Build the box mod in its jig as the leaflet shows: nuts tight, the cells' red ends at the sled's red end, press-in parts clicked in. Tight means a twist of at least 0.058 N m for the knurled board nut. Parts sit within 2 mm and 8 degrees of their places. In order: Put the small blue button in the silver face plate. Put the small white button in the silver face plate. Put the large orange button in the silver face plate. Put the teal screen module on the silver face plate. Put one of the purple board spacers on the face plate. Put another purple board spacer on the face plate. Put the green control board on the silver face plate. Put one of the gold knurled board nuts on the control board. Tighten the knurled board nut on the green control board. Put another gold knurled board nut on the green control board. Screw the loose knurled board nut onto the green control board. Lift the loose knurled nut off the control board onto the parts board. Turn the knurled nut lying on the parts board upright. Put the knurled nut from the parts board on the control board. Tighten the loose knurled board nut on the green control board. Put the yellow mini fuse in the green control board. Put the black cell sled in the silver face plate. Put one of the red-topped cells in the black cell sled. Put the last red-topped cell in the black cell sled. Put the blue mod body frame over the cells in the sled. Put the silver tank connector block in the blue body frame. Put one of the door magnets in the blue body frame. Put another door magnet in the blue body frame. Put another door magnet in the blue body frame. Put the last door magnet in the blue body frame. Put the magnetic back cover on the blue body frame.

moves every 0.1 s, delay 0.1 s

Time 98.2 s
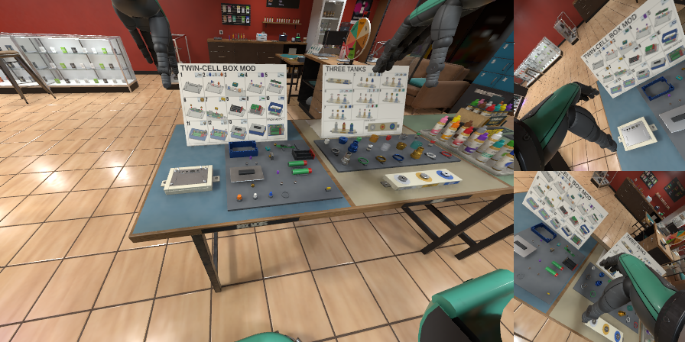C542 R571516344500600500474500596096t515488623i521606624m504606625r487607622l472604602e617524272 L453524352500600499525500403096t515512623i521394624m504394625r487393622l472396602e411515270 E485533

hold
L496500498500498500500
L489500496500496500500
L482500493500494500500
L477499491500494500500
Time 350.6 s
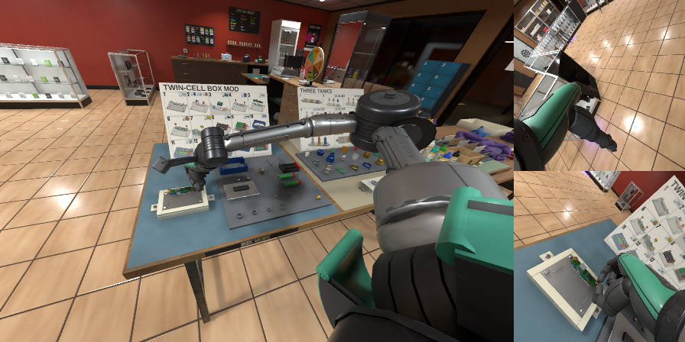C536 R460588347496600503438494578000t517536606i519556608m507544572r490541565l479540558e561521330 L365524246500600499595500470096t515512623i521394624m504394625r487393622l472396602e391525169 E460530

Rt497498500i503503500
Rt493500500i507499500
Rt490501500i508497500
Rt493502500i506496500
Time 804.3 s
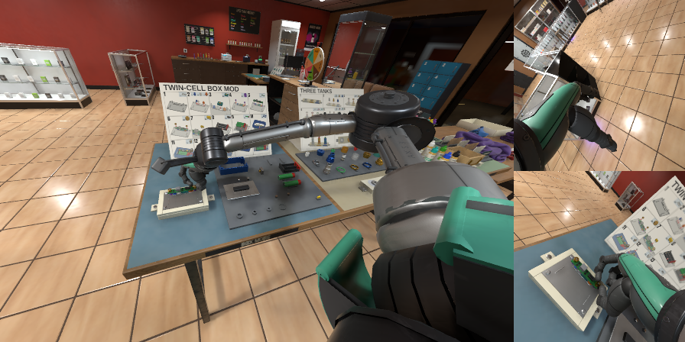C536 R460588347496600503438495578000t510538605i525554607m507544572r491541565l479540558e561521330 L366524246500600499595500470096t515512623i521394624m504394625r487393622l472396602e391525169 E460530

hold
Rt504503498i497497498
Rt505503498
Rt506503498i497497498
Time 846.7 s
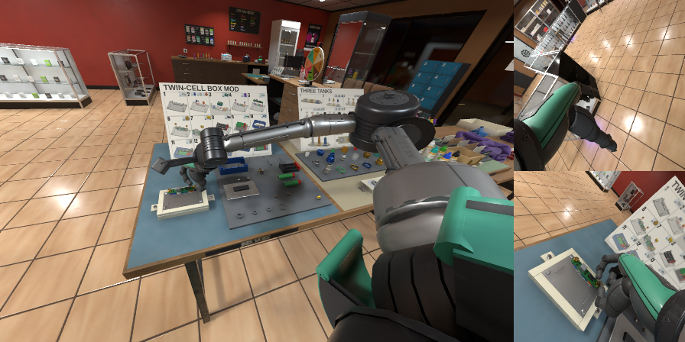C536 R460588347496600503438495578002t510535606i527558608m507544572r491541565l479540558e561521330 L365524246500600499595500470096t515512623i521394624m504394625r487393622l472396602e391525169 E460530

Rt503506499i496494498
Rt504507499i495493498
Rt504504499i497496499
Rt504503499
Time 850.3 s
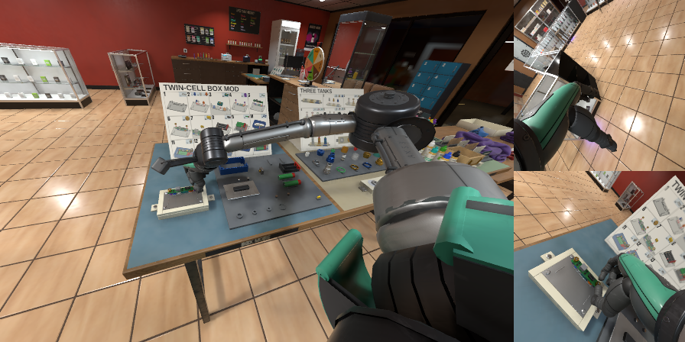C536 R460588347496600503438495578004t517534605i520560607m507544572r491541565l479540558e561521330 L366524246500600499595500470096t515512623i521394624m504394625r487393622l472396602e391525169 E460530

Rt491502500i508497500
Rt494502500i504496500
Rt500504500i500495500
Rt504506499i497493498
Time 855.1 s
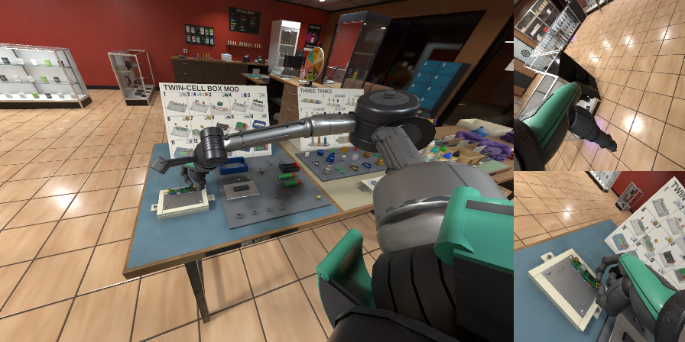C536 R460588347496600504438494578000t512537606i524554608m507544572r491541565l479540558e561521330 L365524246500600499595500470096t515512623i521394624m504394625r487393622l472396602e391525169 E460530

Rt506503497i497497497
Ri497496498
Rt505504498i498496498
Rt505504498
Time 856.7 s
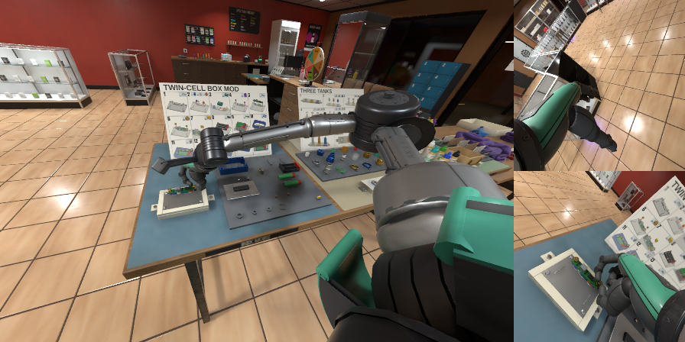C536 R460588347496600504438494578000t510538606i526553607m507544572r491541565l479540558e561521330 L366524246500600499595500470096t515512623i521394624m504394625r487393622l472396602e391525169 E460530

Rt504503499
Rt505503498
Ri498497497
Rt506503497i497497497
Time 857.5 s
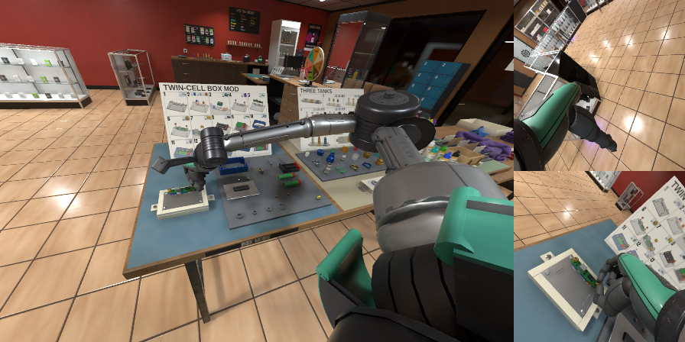C536 R460588347496600503438494578000t516536606i519556608m507544572r491541565l479540558e561521330 L365524246500600499595500470096t515512623i521394624m504394625r487393622l472396602e391525169 E460530

Rt502503498i500497498
Rt502500499i500501499
Rt501497500i499505500
Rt501497500
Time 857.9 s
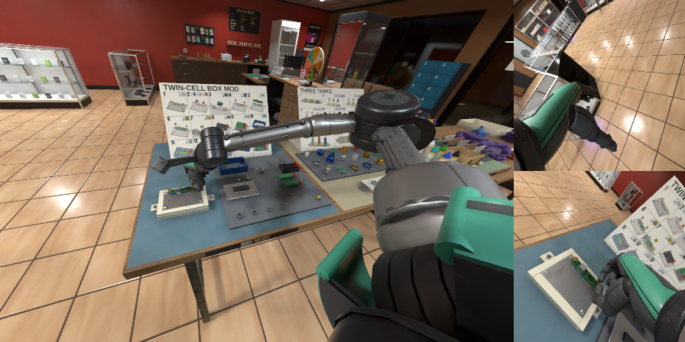C536 R460588347496600503438495578000t518536605i519557607m507544572r491541565l479540558e561521330 L365524246500600499595500470096t515512623i521394624m504394625r487393622l472396602e391525169 E460530

hold
Ri500501500
Rt499499500i501500500
Rt499500500i500500501
Ri500501500
Rt500499501m500499502r500500501l500499501
hold
Rt500503501i500495500
Rt500505500
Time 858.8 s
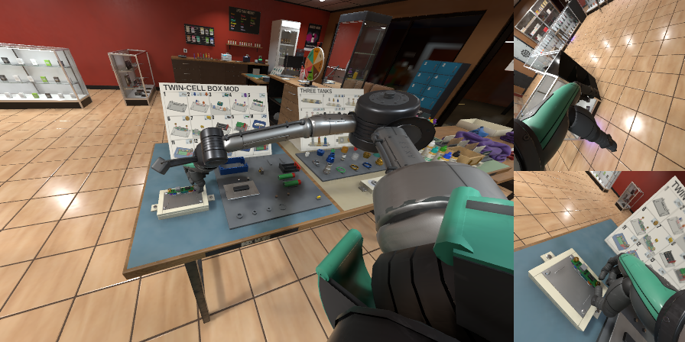C536 R460588347496600503438495578005t518533606i518561608m507543574r491541566l479539559e561521330 L366524246500600499595500470096t515512623i521394624m504394625r487393622l472396602e391525169 E460530

Ri501495500
Ri501495500
Rt500499499i500498499
Rt500501498i500497497m500500497r499500497l500501498
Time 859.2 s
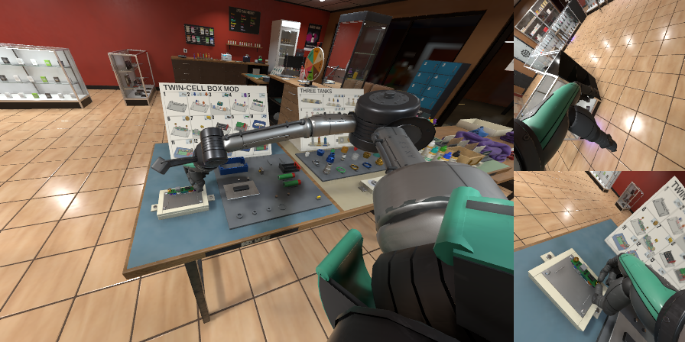C536 R460588347496600504438494578000t518536607i519557609m507543574r491541566l479539559e561521330 L366524246500600499595500470096t515512623i521394624m504394625r487393622l472396602e391525169 E460530

Rl501500497
Rt501503499i501496499m500500497r500500497l501500497
Rm500500497r500500497l501501498
Rm500500497l500500498
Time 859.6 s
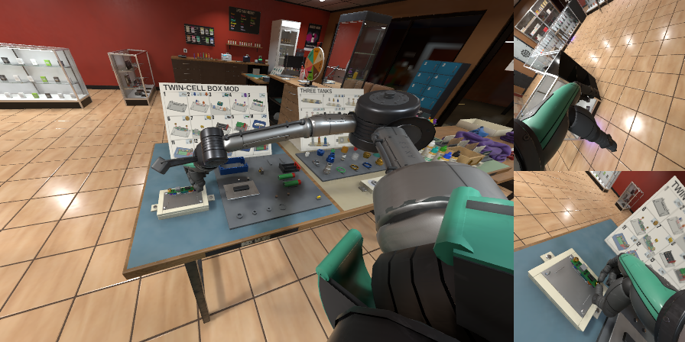C536 R460588347496600503438495578000t517535606i519555607m507543571r490540563l479539557e561521330 L366524246500600499595500470096t515512623i521394624m504394625r487393622l472396602e391525169 E460530

Rm500500497r500500497l500500498
Rm500500497l500500498
hold
Rm500501498r500501498l500501499
hold
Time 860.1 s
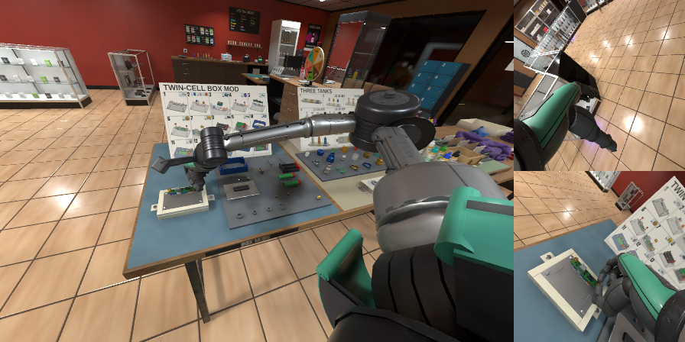C536 R460588347495600504438494578000t518535606i519555608m507544566r490541559l479540554e561521330 L366524246500600499595500470096t515512623i521394624m504394625r487393622l472396602e391525169 E460530

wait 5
Ri500498499m500500501r500500501l500500501
Rt500499500i500503500m500500502r500500502
Rt500497500i501505500m500500503r500499503l500500502
Rt497498500i503504500m500500503l500499502
Rt494499500i506501500r500500502l501499502
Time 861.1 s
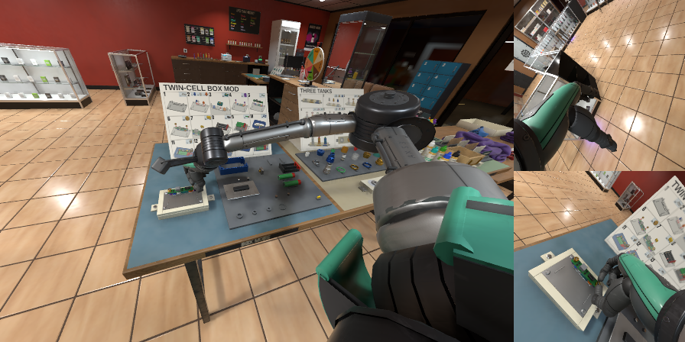C536 R460588347496600503438495578003t517534606i520559608m507544569r490540561l478540555e561521330 L365524246500600499595500470096t515512623i521394624m504394625r487393622l472396602e391525169 E460530

Rt492501500i508497500m500500502r500500502l501500502
Rt493502500m500500502
Rt497503500i501496500
Rt502505499i498495499r500500501l500500501
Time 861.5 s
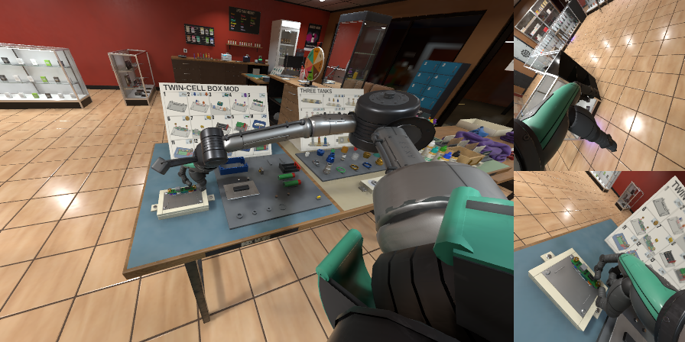C536 R460588347496600503438495578000t509535606i528556608m507544571r490540563l479540557e561521330 L366524246500600499595500470096t515512623i521394624m504394625r487393622l472396602e391525169 E460530

Rt505506499i496493498m500500501
Rt505505499i496494498r500500501
Ri497496499l500500501
Rt505503499m500500501
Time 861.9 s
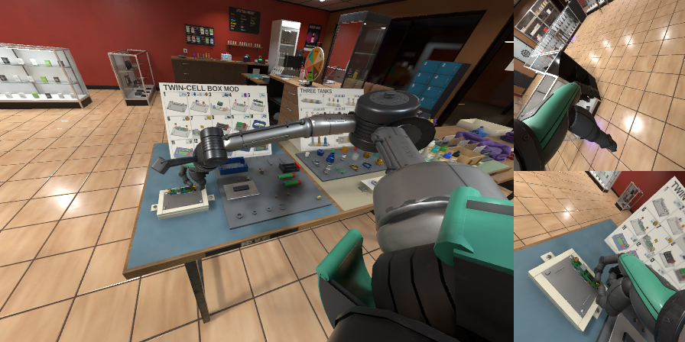C536 R460588347495600504438494578000t511538606i525553608m507544572r490540564l479540558e561521330 L366524246500600499595500470096t515512623i521394624m504394625r487393622l472396602e391525169 E460530

Rt505503498i497496497
Rt506503498i496497497
Ri496497497r500500501
Rt506504498i496496498
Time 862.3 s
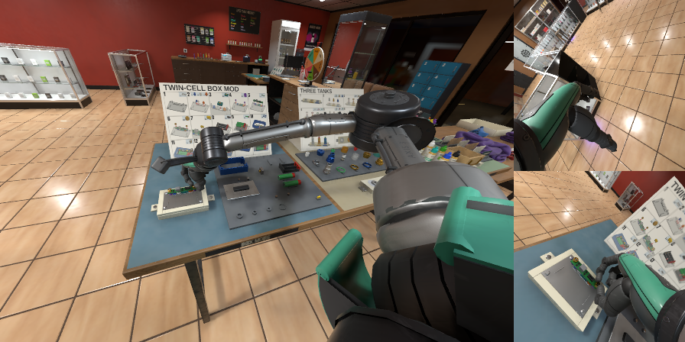C536 R460588347495600503438494578000t514537607i523555608m507544573r490540564l479540558e561521330 L366524246500600499595500470096t515512623i521394624m504394625r487393622l472396602e391525169 E460530

Rt506504498
hold
Rt503499500i499500500
Rt503498499i500503500
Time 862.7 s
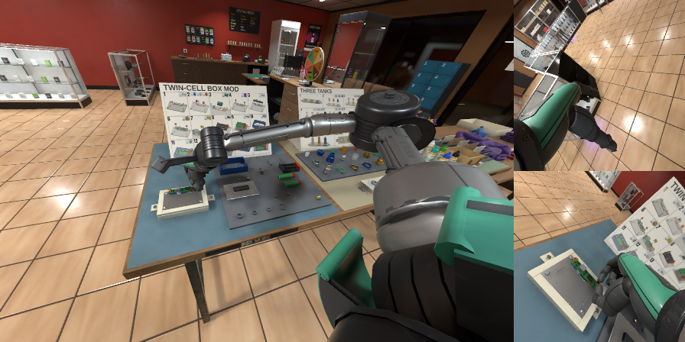C536 R460588347495600504438494578000t518536607i519555608m507544573r490540565l479540558e561521330 L366524246500600499595500470096t515512623i521394624m504394625r487393622l472396602e391525169 E460530

Rt503497499i500505500
Rt500498500
Rt494499500i504502500
R500499500t491501500i508498500
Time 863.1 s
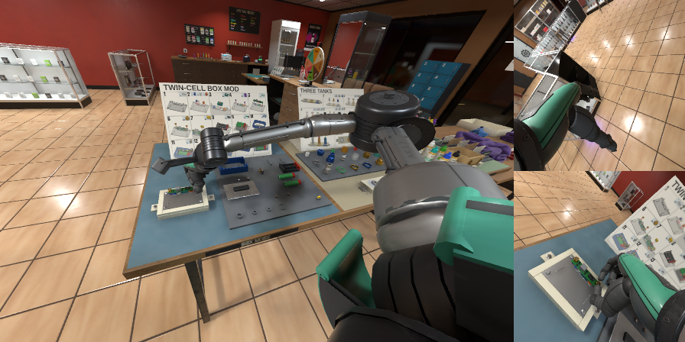C536 R460588347496600503438495578004t519533606i519560608m507544573r490540565l479540558e561521330 L366524246500600499595500470096t515512623i521394624m504394625r487393622l472396602e391525169 E460530

Rt490502500i508496500
Rt494503500i504496499
Rt499504500i500494499
Rt504506499i497492498
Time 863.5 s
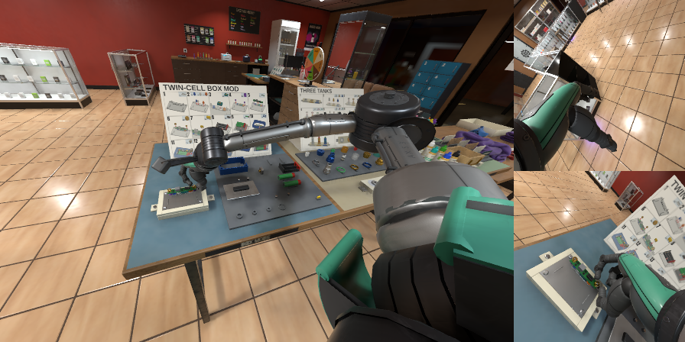C536 R460588347496600503438495578000t509536606i527557608m507544573r490540565l479540558e561521330 L366524246500600499595500470096t515512623i521394624m504394625r487393622l472396602e391525169 E460530

Rt505506499i496492498
Rt504503499i496495498
Rt504502499
Rt505501499
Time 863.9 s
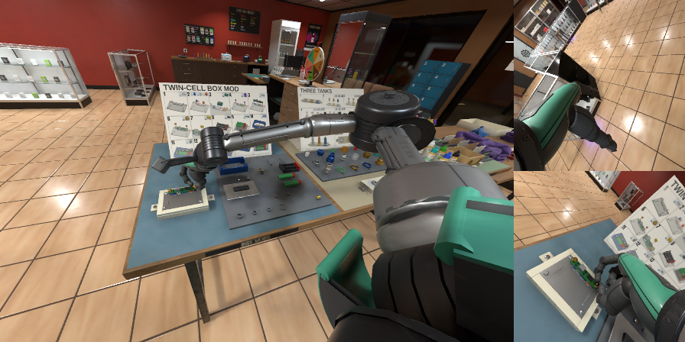C536 R460588347496600504438494578000t511539606i525553609m507544573r490540565l479540558e561521330 L366524246500600499595500470096t515512623i521394624m504394625r487393622l472396602e391525169 E460530

Rt506502498i497497497
Ri496497497
Rt507502498
Rt507503498i497496498
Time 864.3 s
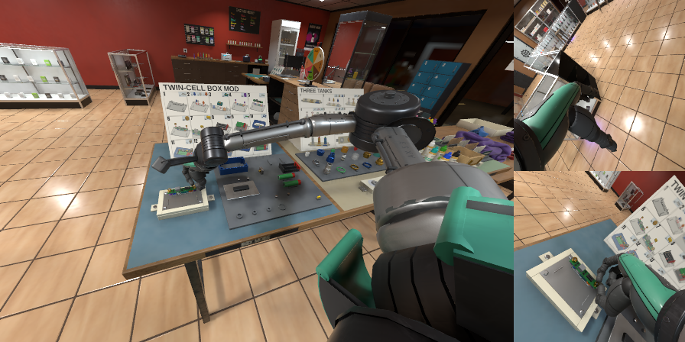C536 R460588347496600504438494578000t513537606i521555608m507544573r490540565l479540558e561521330 L366524246500600499595500470096t515512623i521394624m504394625r487393622l472396602e391525169 E460530

Rt507503498
hold
Rt503498500i500502500
Rt503497500i500505500
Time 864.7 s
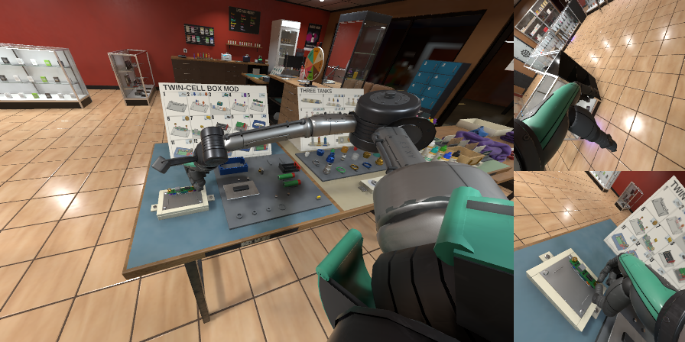C536 R460590350496600504438494579000t518536606i519555609m507544573r490540565l479540558e561523332 L365526249500600499595500470096t515512623i521394624m504394625r487393622l472396602e390527172 E460530

Rt501497500
Rt497498500i503503500
Rt492500500i506499500
Rt490501500i509497499
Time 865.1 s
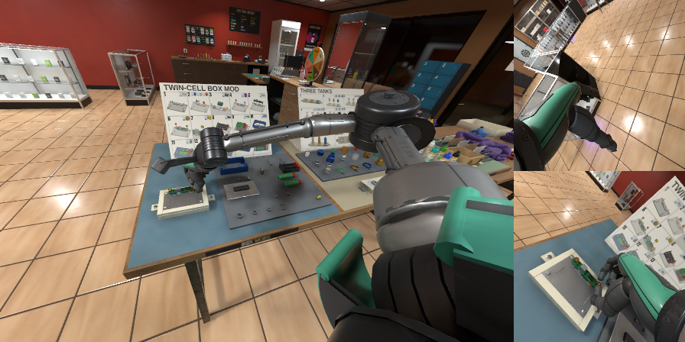C536 R460588347496600503438495578004t518533606i520560609m507544573r490540565l479540558e561521330 L366524246500600499595500470096t515512623i521394624m504394625r487393622l472396602e391525169 E460530

Rt492502500i506496499
Rt497503500i501495499
Rt502506499i497494499
Rt505507499i496493499
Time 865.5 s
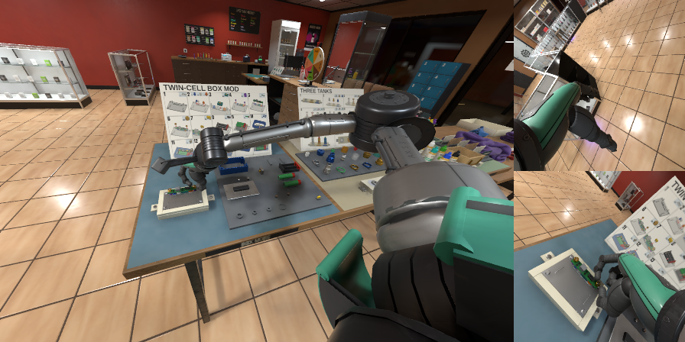C536 R460588347496600503438495578000t509536606i527555608m507544573r490540565l479540558e561521330 L365524246500600499595500470096t515512623i521394624m504394625r487393622l472396602e391525169 E460530

Rt505504499
Ri497496498
Rt505503498
Ri497497497
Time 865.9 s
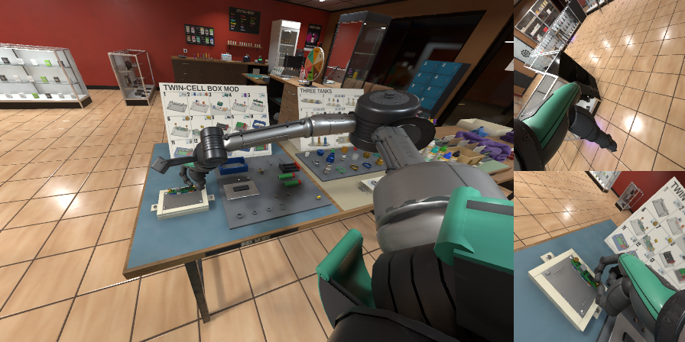C536 R460588347495600504438494578000t512537607i525553609m507544573r490540565l479540558e561521330 L365524246500600499595500470096t515512623i521394624m504394625r487393622l472396602e391525169 E460530

Rt505504498i496497497
Rt505504497
Rt505504497i496496497
Rt504504497
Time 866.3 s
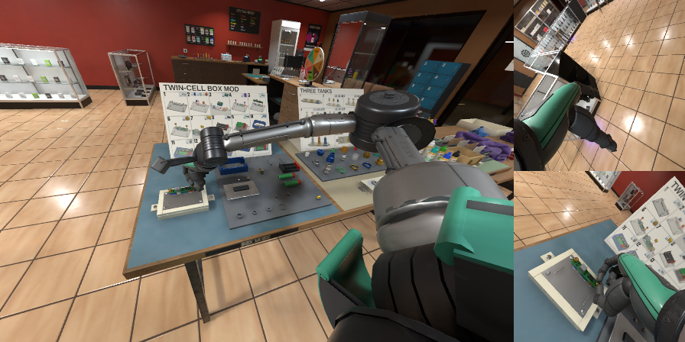C536 R460588347496600503438494578000t516536606i521555609m507544573r490540565l479540558e561521330 L365524246500600499595500470096t515512623i521394624m504394625r487393622l472396602e391525169 E460530

Rt504504498
Rt502499500i500501500
Rt502498500i499504500
Rt502497500
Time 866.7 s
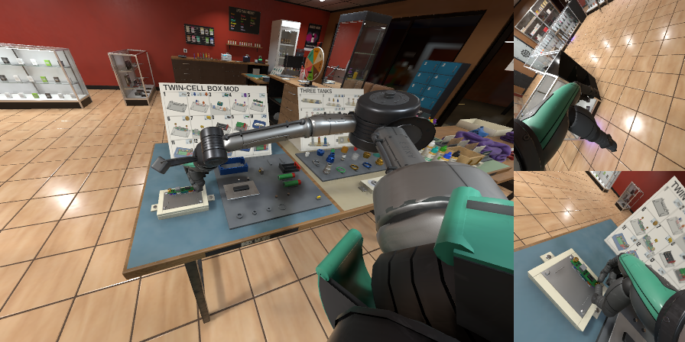C536 R460588347496600503438495578000t519535606i519556608m507544573r490540565l479540558e561521330 L366524246500600499595500470096t515512623i521394624m504394625r487393622l472396602e391525169 E460530

Rt498498500i501504500
Rt494499500i505501500
Rt490501500i508498500
Rt491502500i508496500
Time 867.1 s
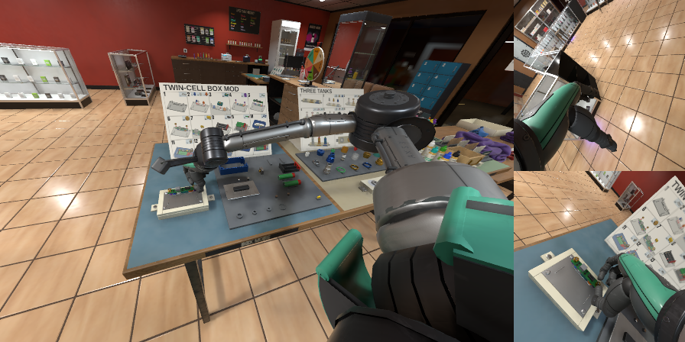C536 R460588347496600503438495578004t515533606i522560608m507544573r490540565l479540558e561521330 L366524246500600499595500470096t515512623i521394624m504394625r487393622l472396602e391525169 E460530

Rt495503500i504496500
Rt501505500i500494499
Rt504506499i496493498
Rt505505499i496494498
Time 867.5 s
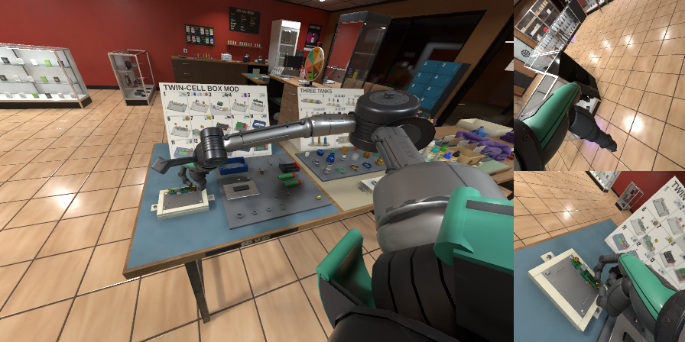C536 R460588347496600503438495578000t510537606i526554608m507544573r490540565l479540558e561521330 L366524246500600499595500470096t515512623i521394624m504394625r487393622l472396602e391525169 E460530

Rt504503499
Rt505503498i497497498
hold
Rt505503498i496497498
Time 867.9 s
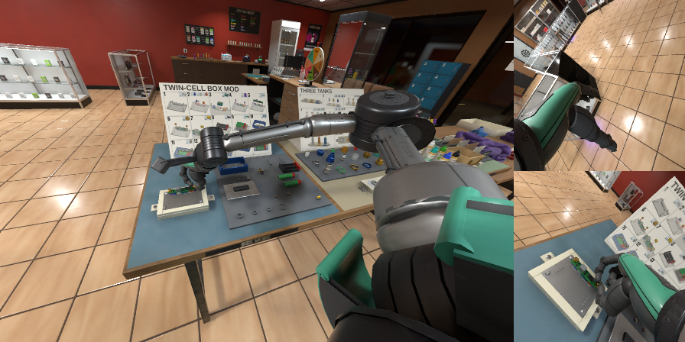C536 R460588347496600504438494578000t512537607i524554608m507544573r490540565l479540558e561521330 L365524246500600499595500470096t515512623i521394624m504394625r487393622l472396602e391525169 E460530

Rt505504498
Rt506504497i497496497
Rt506504497i498496497
hold
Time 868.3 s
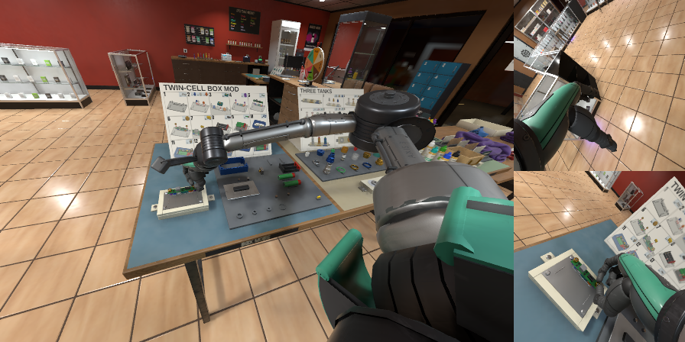C536 R460588347496600504438494578000t517536606i520555609m507544573r490540565l479540558e561521330 L366524246500600499595500470096t515512623i521394624m504394625r487393622l472396602e391525169 E460530

Rt503500500i499500500
Rt502499500i499502500
Rt502497500i499504500
Rt500497500
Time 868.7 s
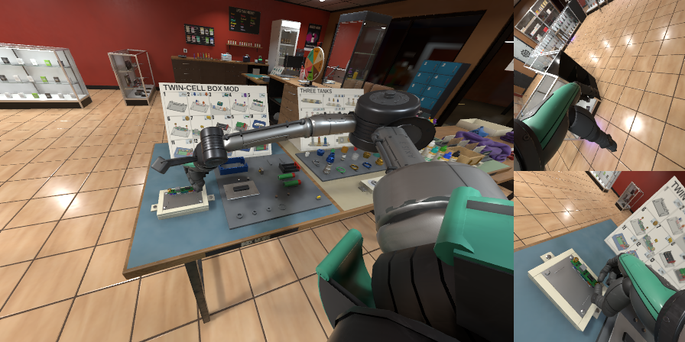C536 R460588347496600503438495578000t520535606i519557608m507544573r490540565l479540558e561521330 L365524246500600499595500470096t515512623i521394624m504394625r487393622l472396602e391525169 E460530

Rt495498500i503502500
Rt491500500i507499500
Rt490502500i509497500
Rt493503500i505496500
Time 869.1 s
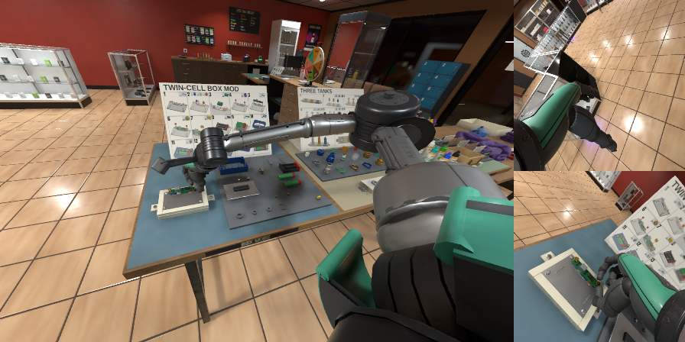C536 R460588347496600503438495578003t513533606i523559608m507544573r490540565l479540558e561521330 L366524246500600499595500470096t515512623i521394624m504394625r487393622l472396602e391525169 E460530

Rt498504500i501495499
Rt503506499i497493498
Rt505507498i496492497
Rt505504499i497495498
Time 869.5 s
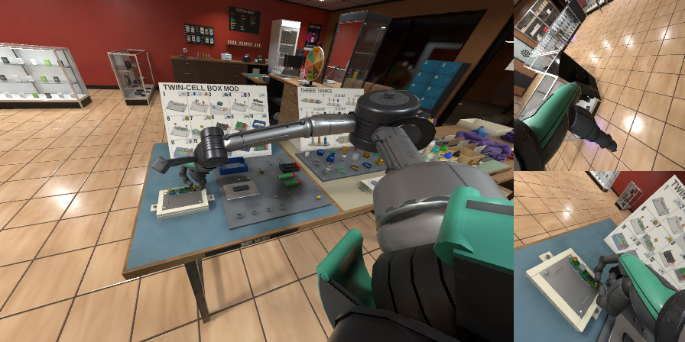C536 R460590349496600503438495579000t511538606i526553608m507544573r490540565l479540558e561523332 L365526249500600499595500470096t515512623i521394624m504394625r487393622l472396602e390527172 E460530

Ri497496498
Rt505502499i496497498
Rt506502498
Rt507502498i497497498
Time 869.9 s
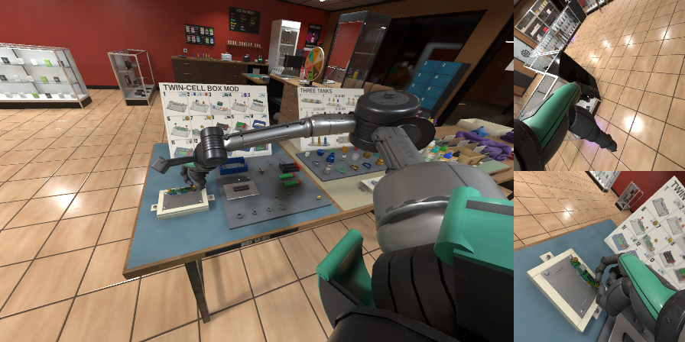C536 R460588347495600503438494578000t511538607i524554609m507544573r490540565l479540558e561521330 L365524246500600499595500470096t515512623i521394624m504394625r487393622l472396602e391525169 E460530

Ri497496497
Rt506504497
Rt505504497
Rt505504498
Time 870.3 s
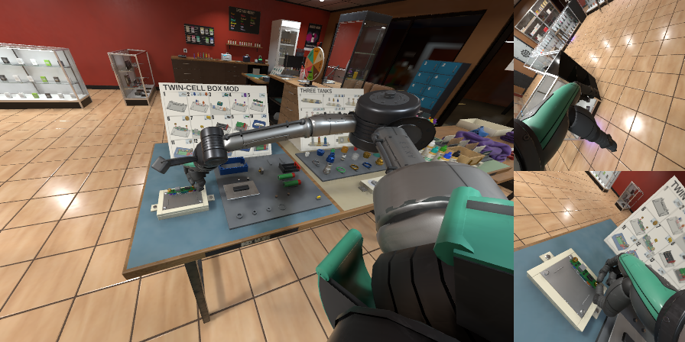C536 R460588347496600503438494578000t516536606i520555608m507544573r490540565l479540558e561521330 L366524246500600499595500470096t515512623i521394624m504394625r487393622l472396602e391525169 E460530

Rt503498500i499501500
Ri499504500
Rt502497500i499505500
Rt498498500i502503500
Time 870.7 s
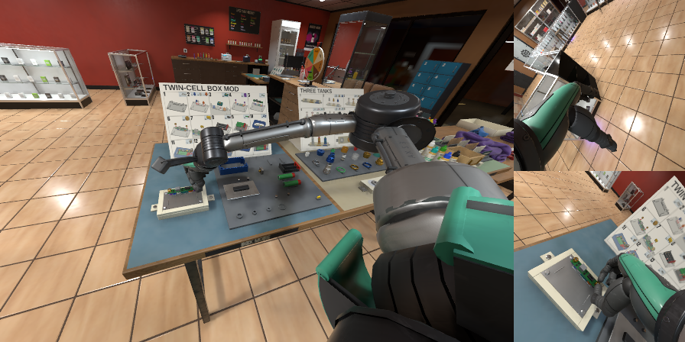C536 R460588347496600503438495578002t520534606i518558608m507544573r490540565l479540558e561521330 L365524246500600499595500470096t515512623i521394624m504394625r487393622l472396602e391525169 E460530

Rt493499500i506500500
Rt490501500i509497500
Rt491502500
Rt496503500i502496499
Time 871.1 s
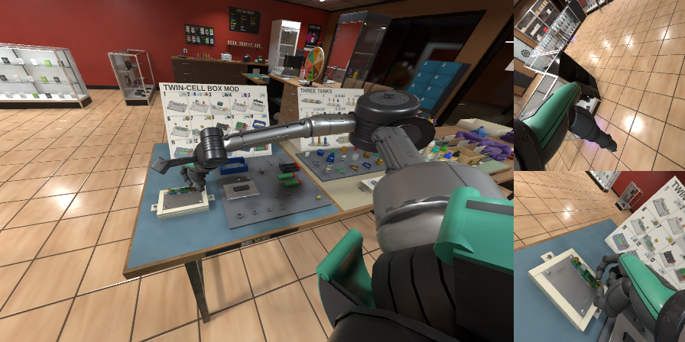C536 R460588347496600503438495578002t510534606i527557608m507544573r490540565l479540558e561521330 L366524246500600499595500470096t515512623i521394624m504394625r487393622l472396602e391525169 E460530

Rt501505499i498494498
Rt505507499i496493498
Rt505505499
Ri497496499
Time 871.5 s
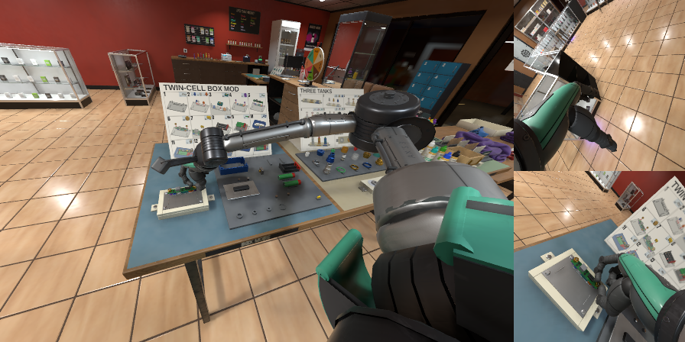C536 R460588347495600504438494578000t511538606i526553608m507544573r490540565l479540558e561521330 L366524246500600499595500470096t515512623i521394624m504394625r487393622l472396602e391525169 E460530

Rt505503498
Ri497497498
Rt505503498i496497498
Rt506504498
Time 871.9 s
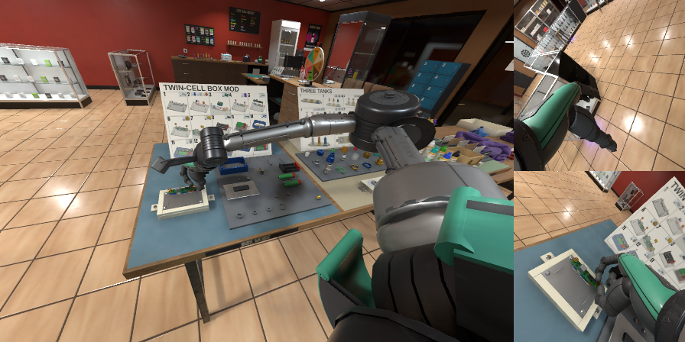C536 R460588347495600504438494578000t513537607i523554609m507544573r490540565l479540558e561521330 L365524246500600499595500470096t515512623i521394624m504394625r487393622l472396602e391525169 E460530

Ri497496498
Rt506504497i498496497
hold
Rt503500499i499500499
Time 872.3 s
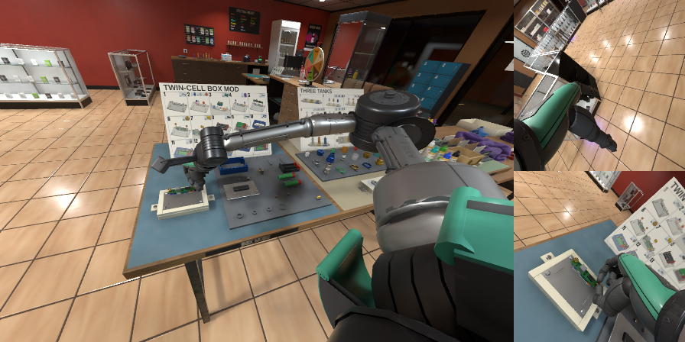C536 R460588347496600504438494578000t518536606i519555608m507544573r490540565l479540558e561521330 L365524246500600499595500470096t515512623i521394624m504394625r487393622l472396602e391525169 E460530

Rt502498500i499503500
Rt501497500i499505500
Rt499497500i500504500
Rt494499500i504501500
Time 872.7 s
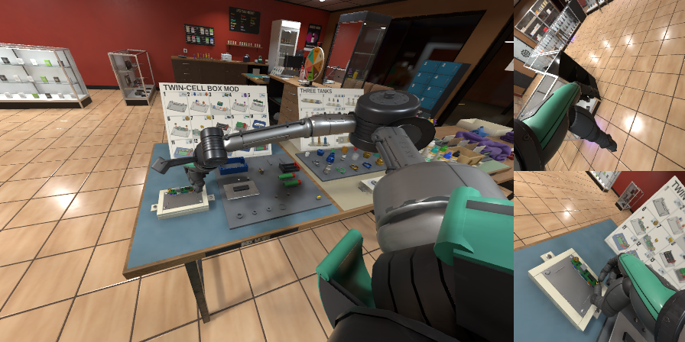C536 R460588347496600503438495578003t520534606i518559608m507544573r490540565l479540558e561521330 L365524246500600499595500470096t515512623i521394624m504394625r487393622l472396602e391525169 E460530

Rt491501500i508498500
Rt490502500i508496500
Rt494503500i504496500
Rt500504499i500495499
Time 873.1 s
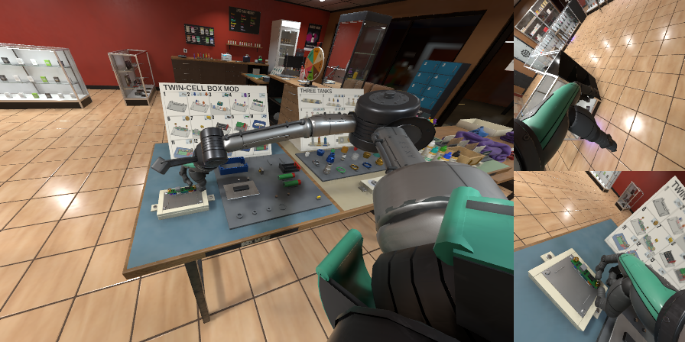C536 R460588347496600503438495578001t510534606i527557608m507544573r490540565l479540558e561521330 L366524246500600499595500470096t515512623i521394624m504394625r487393622l472396602e391525169 E460530

Rt504506499i497494498
Rt505506499i496493498
Rt504504500i497496499
Rt505503499
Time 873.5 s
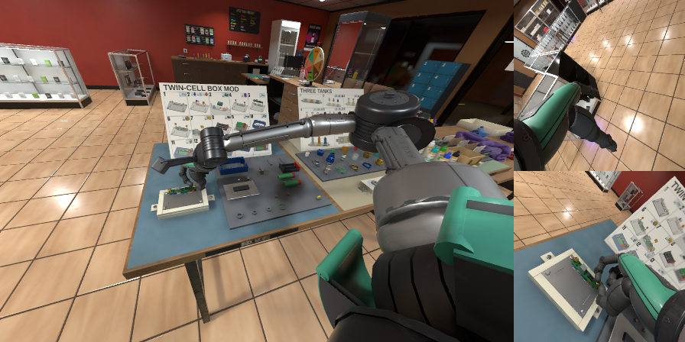C536 R460588347495600504438494578000t511538606i525553608m507544573r490540565l479540558e561521330 L366524246500600499595500470096t515512623i521394624m504394625r487393622l472396602e391525169 E460530

Ri497496497
Rt506503498i497496497
Ri496496497
Rt505504497i496496497
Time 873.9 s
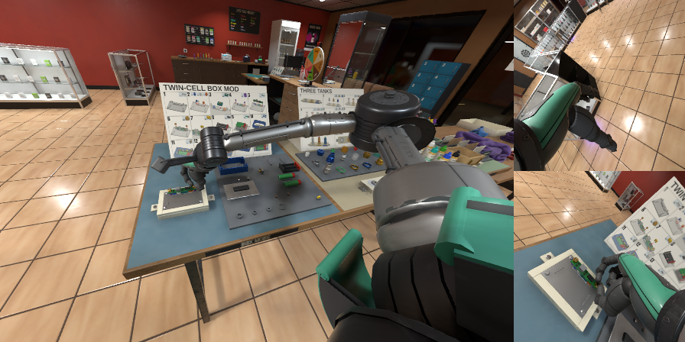C536 R460588347495600504438494578000t514536607i523554609m507544573r490540565l479540558e561521330 L366524246500600499595500470096t515512623i521394624m504394625r487393622l472396602e391525169 E460530

Rt505504497
hold
Rt505505498
Rt503499500i499502500
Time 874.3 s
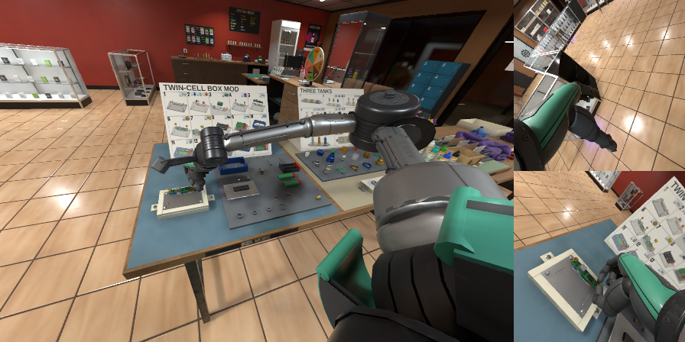C536 R460588347496600504438494578000t517536606i519555608m507544573r490540565l479540558e561521330 L366524246500600499595500470096t515512623i521394624m504394625r487393622l472396602e391525169 E460530

Rt503498500i499505500
Rt501497500
Rt497498500i503503500
Rt492500500i507499500
